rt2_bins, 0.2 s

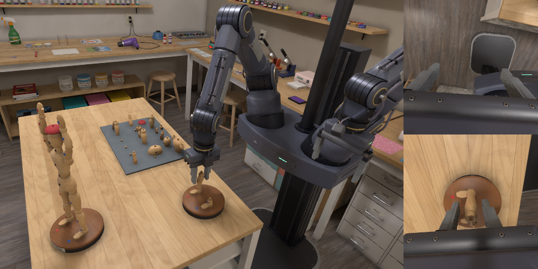R 456 -61 91, 1 0 -100, -99 10 -1, 39. L 240 256 265, 0 0 -100, 0 -100 0, 110. Base. Camera 923 499 707, -54 -66 -52, -80 60 7

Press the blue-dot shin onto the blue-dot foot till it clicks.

0 129 126 151 128 128 128 164 128 128 128 128 128 128 0 128 128 128
